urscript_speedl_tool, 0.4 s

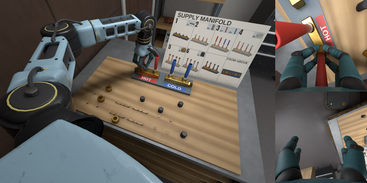R 503 200 -12, 0 100 0, -72 0 69, 112, tips 19 -66 131, 19 66 131, -19 66 131, -19 -66 131. L 27 472 532, 0 100 -1, -74 -1 -68, 4, tips 19 10 130, 19 -11 130, -19 -9 130, -19 10 131. Base. Head 44 53. Camera 561, 0 80 60, 100 0 0

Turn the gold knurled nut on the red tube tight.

speedl(in_tool([0.001, -0.001, 0.000, 0.00, 0.00, 0.00]), a=5) # right
rq_move(0) # right
set_thumb([0.000, 0.000, 0.000]) # right
set_index([0.000, 0.000, 0.000]) # right
set_middle([0.000, 0.000, 0.000]) # right
set_ring([0.000, 0.000, 0.000]) # right
speedl(in_tool([0.000, -0.002, 0.000, 0.00, 0.00, -0.99]), a=5) # left
rq_move(203) # left
set_thumb([-0.001, 0.024, 0.004]) # left
set_index([0.000, -0.033, 0.008]) # left
set_middle([0.000, -0.035, 0.008]) # left
set_ring([0.000, 0.034, 0.006]) # left
set_base([0.000, 0.000, 0.000])
set_head([0.00, 0.00])
